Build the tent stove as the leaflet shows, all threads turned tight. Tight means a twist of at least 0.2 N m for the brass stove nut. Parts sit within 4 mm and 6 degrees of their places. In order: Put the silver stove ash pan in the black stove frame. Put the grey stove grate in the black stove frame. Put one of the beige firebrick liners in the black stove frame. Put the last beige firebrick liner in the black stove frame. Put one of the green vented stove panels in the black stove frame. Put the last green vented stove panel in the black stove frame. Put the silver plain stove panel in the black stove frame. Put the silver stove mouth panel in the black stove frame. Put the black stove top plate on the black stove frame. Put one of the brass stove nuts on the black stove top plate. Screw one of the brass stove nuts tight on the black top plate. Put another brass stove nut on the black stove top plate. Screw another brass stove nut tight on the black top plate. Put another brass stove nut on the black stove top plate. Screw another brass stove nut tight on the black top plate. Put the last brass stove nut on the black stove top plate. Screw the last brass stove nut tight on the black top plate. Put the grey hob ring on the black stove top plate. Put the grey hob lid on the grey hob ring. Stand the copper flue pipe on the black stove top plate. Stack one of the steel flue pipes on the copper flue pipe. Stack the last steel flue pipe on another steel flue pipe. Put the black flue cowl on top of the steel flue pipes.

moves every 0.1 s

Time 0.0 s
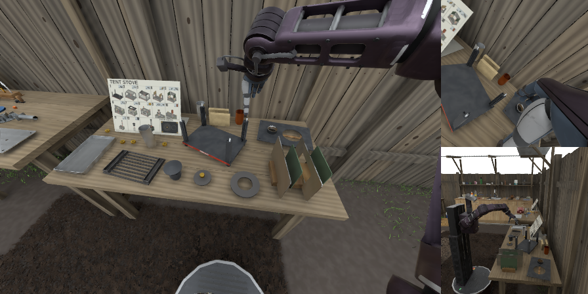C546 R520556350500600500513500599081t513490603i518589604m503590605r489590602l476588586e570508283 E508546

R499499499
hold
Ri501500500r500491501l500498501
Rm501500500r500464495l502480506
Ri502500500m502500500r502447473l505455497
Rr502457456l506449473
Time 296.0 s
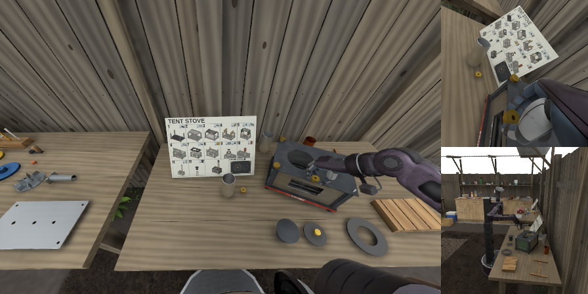C546 R585609316499600500434499575018t512523604i518554606m503555606r490548602l477549592e615563236 E488546

R570501490500495499500t500507498e498507487
R568502490499495499500t500505499i499495499m500496499e499504496
R561505491499496499500t500505499i499496499m500497499
R552505493t500505499i499497499e501495506
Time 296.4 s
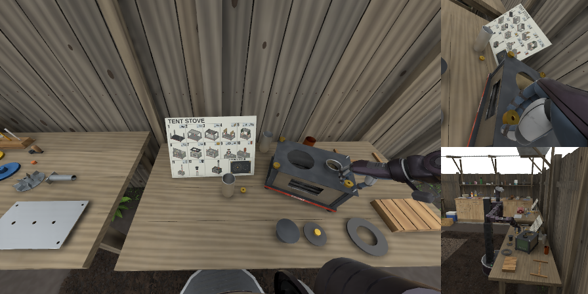C546 R608610312498600500431499572019t512522604i518553606m503554606r490547602l477549592e614565232 E488546

R536507496500498498500t501504499i500498499e502492508
R521508498
R509506499
Rt500506499i500497499
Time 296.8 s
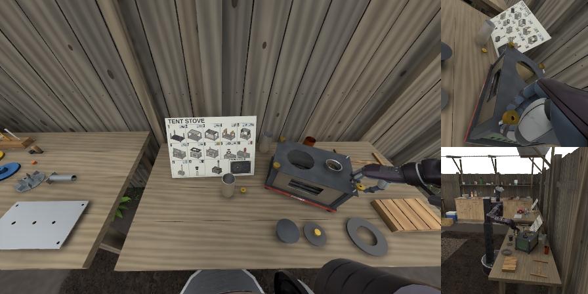C546 R619613310500600500429499571019t513522604i518554606m503554606r490547602l477549592e615564234 E488546

Rt500507499
Rt500508499i499496499
Rt500508498m501497499
hold
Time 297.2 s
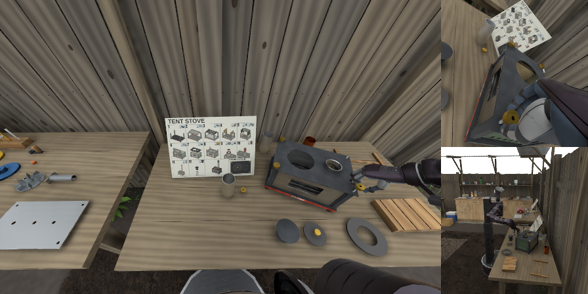C546 R619613310500600500429500571019t513522604i518554606m503554606r490547602l477549592e615564234 E488546

Rt500506499
R498500502t500505499i500497499m500497499
hold
hold
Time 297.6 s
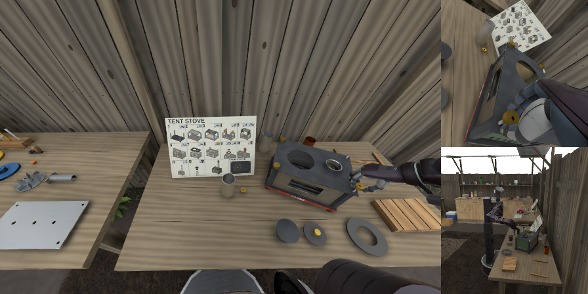C546 R619613311500600500429500571019t512522605i518554605m503554606r490547602l477549592e615563234 E488546

hold
E498500
E482500
E452500
E417500
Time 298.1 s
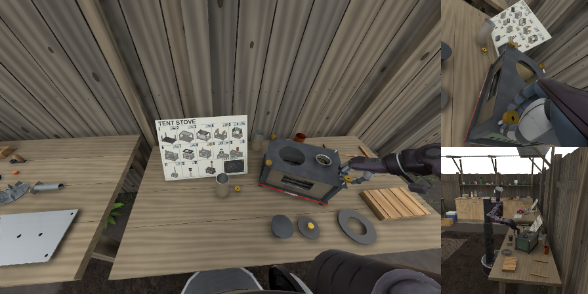C546 R610613323500600500422500563019t512522605i518554605m503554606r490547602l477549592e613564246 E483546

E390500
E379500
E387500
E414500
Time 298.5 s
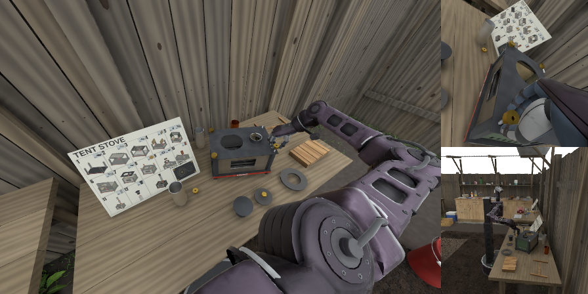C546 R553613362500600500402500520019t512522605i518554605m503554606r490547602l477549592e592563296 E455546

hold
hold
hold
hold
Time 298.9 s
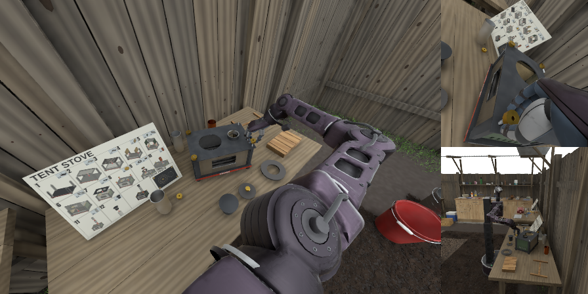C546 R537613368500600500400500508019t512522605i518554605m503554606r490547602l477549592e583563307 E448546

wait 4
R499500498t500506499
R499501497
R499503497
R499504498
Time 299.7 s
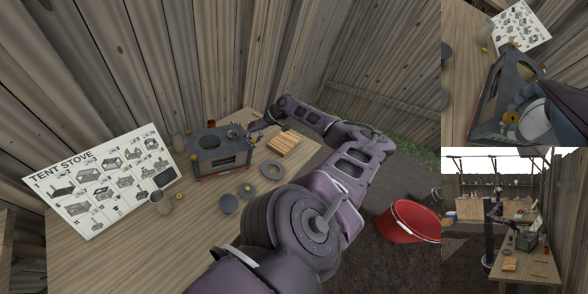C546 R537614367500600500400500508019t512522605i518554605m503554606r490547602l477549592e583564306 E448546

R499504499
R499503500t500505499
R499503500
R499503499
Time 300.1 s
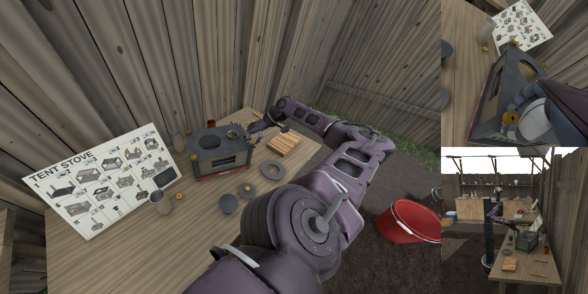C546 R537615367500600500400500508019t512522605i518554605m503554606r490547602l477549592e583564307 E448546

R499504499
R499505499
R499504500t500504499
hold
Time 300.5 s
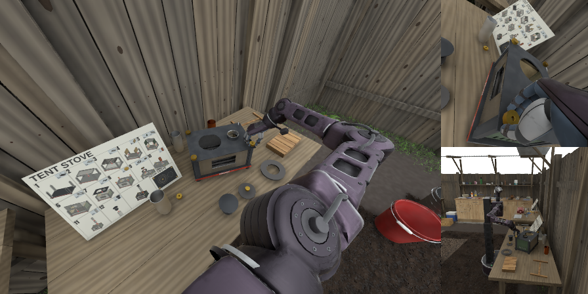C546 R537617367500600500400500508019t512522605i518554605m503554606r490547602l477549592e583564307 E448546

R499500499
Rt500507499
Rt500508498
Ri500496499
Rt500506499i500497500
R500501500t500502500i500499500m500499500
R503503502t500499500i500501500m500501500r500501500l500501500
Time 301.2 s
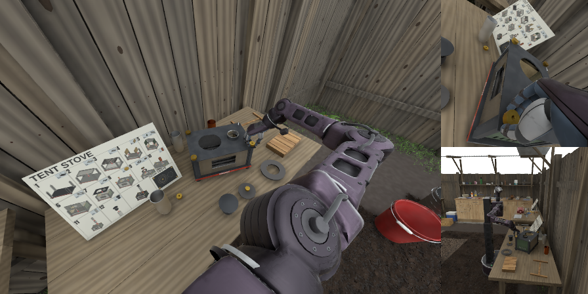C546 R537617367500600500400500508019t512522605i518554606m503554606r490547602l477549592e583564307 E448546

R505503506t500497500i500503500m500503500r500503500l500503500
R507502511t500496500r500504500l500504500
R503500515500500500500t500498500
R496499515i499496499r500501500l500501500
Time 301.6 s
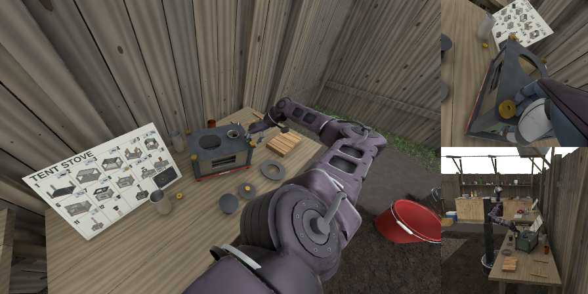C546 R538618371500600500400500508026t512519605i518559606m503557606r490551602l477553592e581564309 E448546

R493499511
R494499504m500501500r500507500l500507500
R493499494t500501500i500501500r500508500
R488499485i500501500
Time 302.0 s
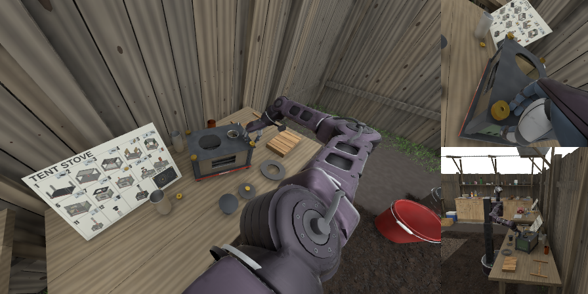C546 R536618372500600500400500508025t512520605i518557606m503558606r490557602l477559592e579563312 E448546

R488499474t500501500
R492500466
R499499464t506505500e517508474
R505498469t508510500
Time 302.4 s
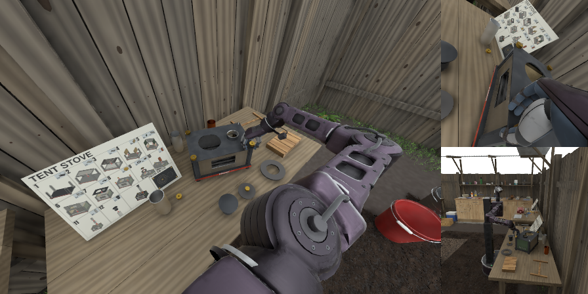C546 R534618360500600500400500508026t512519605i518558606m503558606r490558602l477560592e585564304 E448546

R512499488t503504500
R515501506t500501500
R512501524t499499500
R506500534
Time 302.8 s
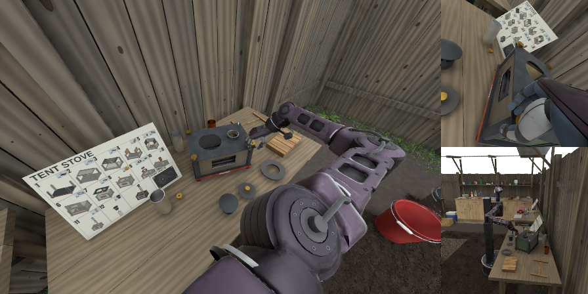C546 R539618364499600500400499507025t513521605i518558606m504561606r490564603l477560592e586565303 E448546

R499500535r499494499
R493501530m499493498r500496499
R488500512i499495499r500499500
R484499494m500499499
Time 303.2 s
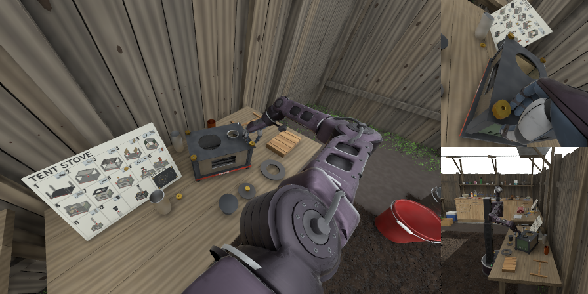C546 R537618372500600499400500508024t513521605i518558606m503557605r489558602l477560592e580563311 E448546

R486498475
R492499465
R499499463e517508474
R505499470t508509499e514508476
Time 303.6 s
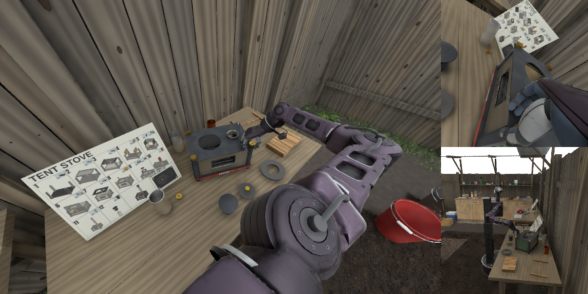C546 R534618360500600500400500508026t512519605i518557605m503558605r489558602l477560592e585564304 E448546

R511499488t503504499
R515500506t500501500
R512500523
R506500534
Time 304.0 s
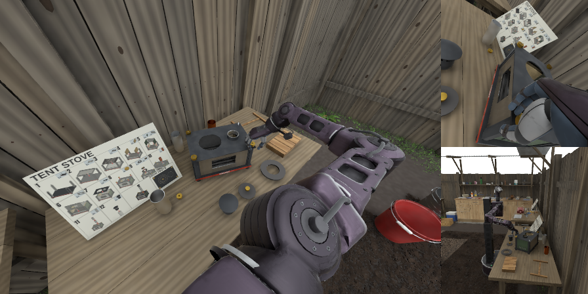C546 R538618362499600500400499507024t513521605i518557605m503558605r490564603l477560592e586566302 E448546

R499501535
R494501530r500496499
R488500512m500497500r500499500
R484499494
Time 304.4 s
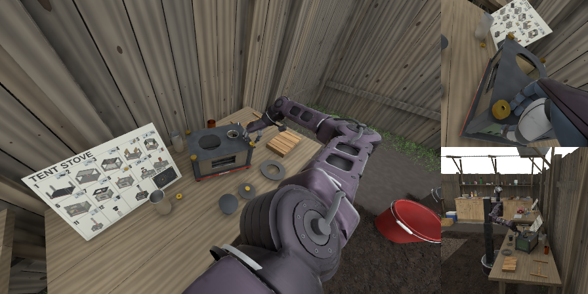C546 R537618372500600499400500508024t513521605i518558605m503558605r489558602l477560592e580563311 E448546

R486499475
R492499465
R499499464t506504500e517508474
R505499470t508509499
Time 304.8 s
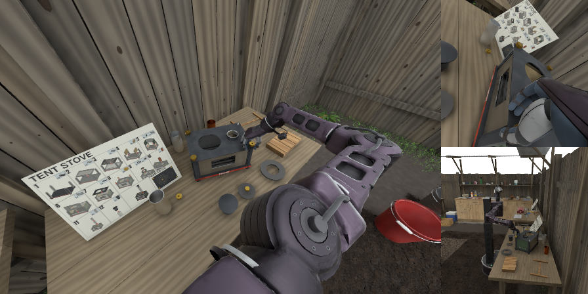C546 R534618361500600500400500508025t512519605i518558605m503557605r489558602l477560592e585565304 E448546

R511500488
R515500506t500501500
R512500523
R506500534
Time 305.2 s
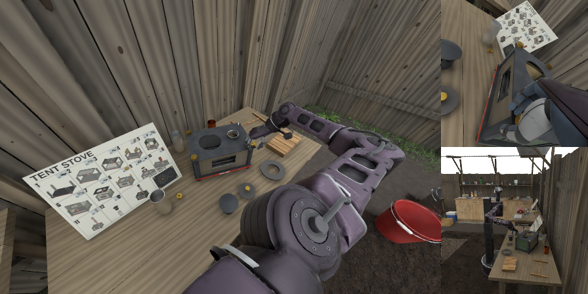C546 R538618362499600500400499507023t513521604i518557605m503557605r490564603l477560592e586566302 E448546

R499501535
R494501530r500496499
R488500513m500497499r500499500
R484499494
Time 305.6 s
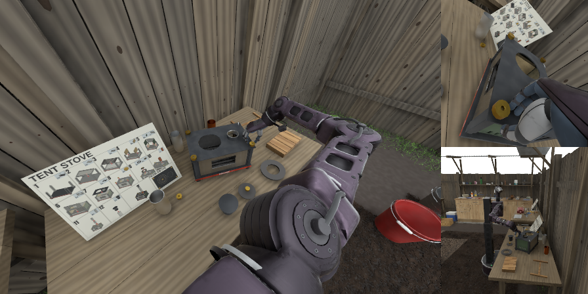C546 R536618372500600500400500508024t513521605i518558605m503557605r489558602l477560592e579563311 E448546

R486498475r500501500
R492499465m500501500
R495499470t506503500
Rt509509499e506505490
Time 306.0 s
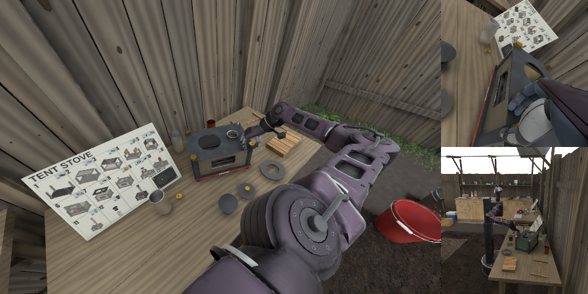C546 R533618362500600500400500508026t512519605i518557605m503558605r489558602l477560592e584564305 E448546

R497499496t503504499
hold
Rt499500500
R500500499
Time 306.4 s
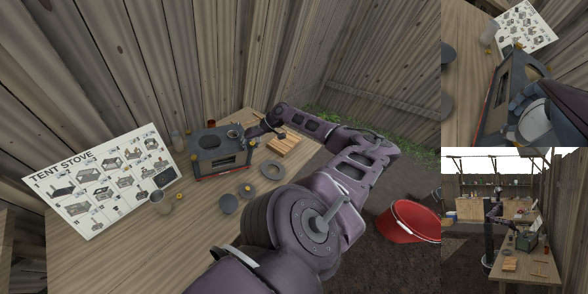C546 R533618362500600500400500508024t513522604i518557605m503558605r489558602l477560592e585565304 E448546

hold
R503500493
R508500486
R513500491
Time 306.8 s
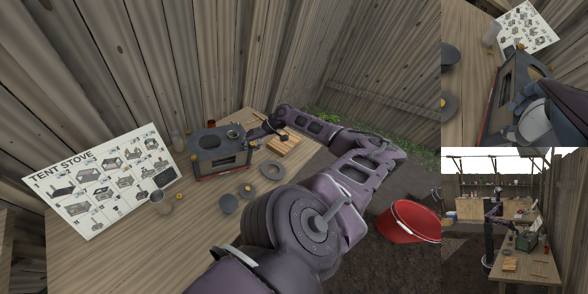C546 R535618359500600500400500508024t513521604i518557605m503558605r489558602l477560592e586565301 E448546

R515499505
R512499522
R506500534
R499501535r499493499
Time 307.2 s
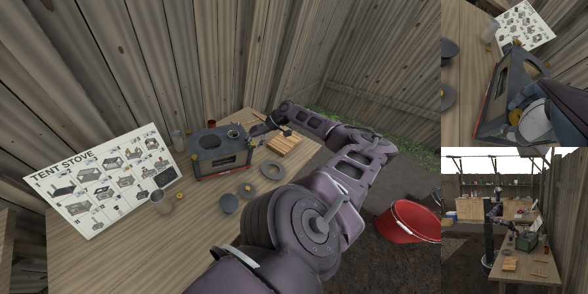C546 R539618367499600499400499507028t513521604i518560606m504563606r490560602l477560592e585565305 E448546

R493501530m499493498
R488500513m500496499r500499500
R484499494m500499500
R486498475
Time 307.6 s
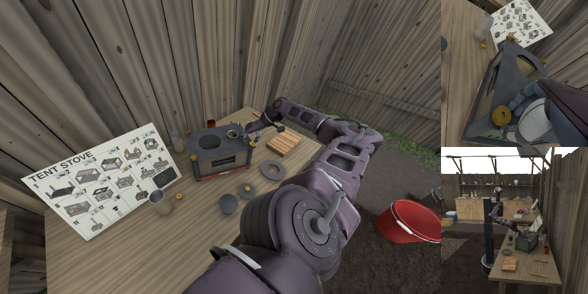C546 R534618370500600500400500508025t510520604i518558605m503557605r489558602l477560592e580563310 E448546

R492499465e516508477
R499499463t506503500e517508474
R505498469t509509500e515506475
R512499487t503504500e507504488
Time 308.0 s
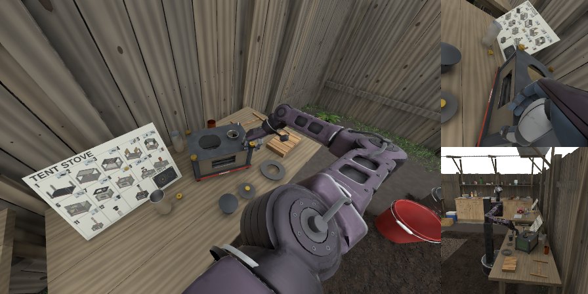C546 R535618359500600500400500508024t513521604i518557605m503558605r489558602l477560592e587566302 E448546

R515500506t500501500
R511501524
R506501534
R499501536
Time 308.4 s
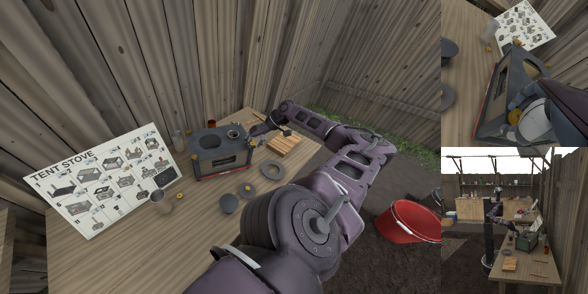C546 R539618367499600500400499507027t513521604i518560606m504563606r489559603l477560592e585565306 E448546

R494501529r500497499
R488500512m500497499
R484499493
R486498476
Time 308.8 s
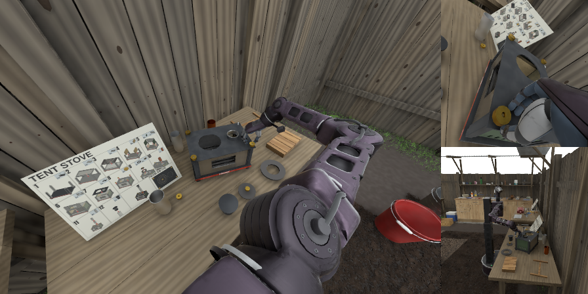C546 R534618370500600500400500508025t510520604i518558605m503557605r489558602l477560592e580563310 E448546

R492499465
R499499464t506504500
R505498469t508509500e515508474
R512499488t503504500
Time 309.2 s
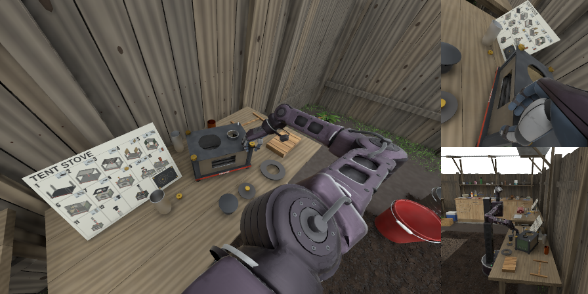C546 R534618359500600500400500508025t512520605i518557605m503557605r489558602l477560592e586565301 E448546

R515500506t500501500
R512501524
R506501534
R499501536
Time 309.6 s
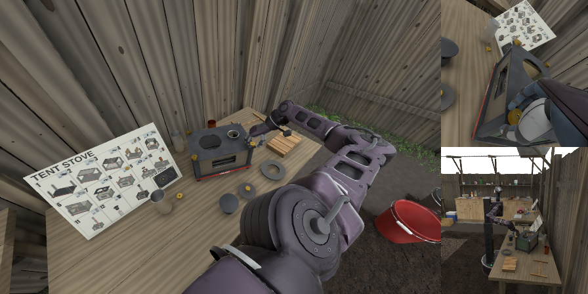C546 R539618368499600500400499507027t513521605i518560606m504562606r489559602l477560592e585566306 E448546

R494501529m499494499
R488500512
R484499493
R486498475
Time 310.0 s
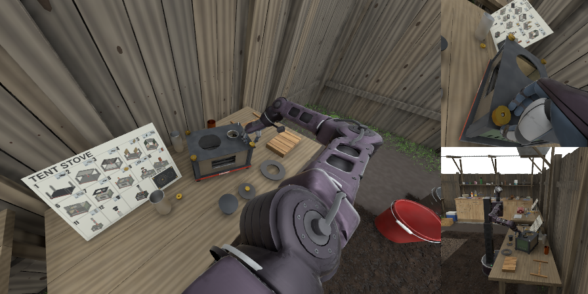C546 R534618370500600500400500508025t510520605i518558605m503557605r489558602l477560592e580564310 E448546

R492499465
R499499464t507504500m500501500
R505499469t509509499e514508476
R511500488t503504499
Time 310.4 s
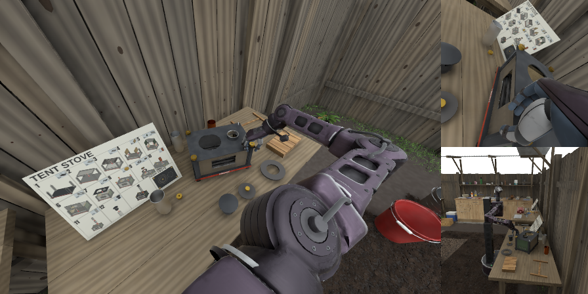C546 R535618359500600500400500508024t514521604i518557605m503558605r489558602l477560592e587566301 E448546

R515500507t500501500
R512500524
R506500533
R499500535
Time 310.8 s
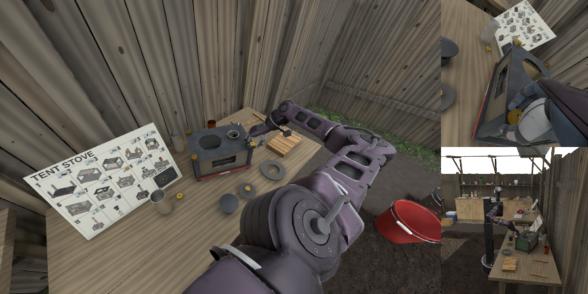C546 R539618366499600500400499507026t513521604i518557605m504563606r490561602l477560592e584566305 E448546

R494501529m500494499r500497500
R488500513
R484499494
R486498476
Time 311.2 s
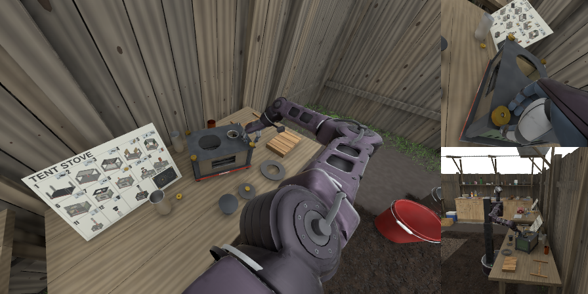C546 R534618370500600500400500508025t511520605i518558605m504557605r490558602l477560592e580564310 E448546

R491499465
R495499469
Rt508510500
R498500496t502504500
